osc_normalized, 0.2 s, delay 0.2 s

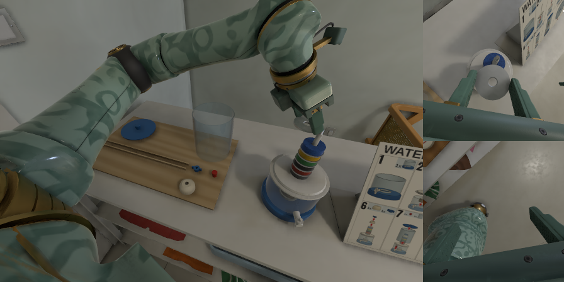R 297 -386 736, 0 0 -100, -13 -99 0, 110. L 523 62 1117, 42 -36 -83, -66 -75 -1, 52. Base. Head 36 42. Camera 152 48 1335, 60 44 -67, 59 -81 0

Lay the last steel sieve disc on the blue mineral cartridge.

[0.000, 0.000, 0.000, 0.000, 0.000, 0.000, -1.00, 0.000, 0.000, 0.000, 0.000, 0.000, 0.000, 0.23, 0.000, 0.000, 0.000, 0.000, 0.000]
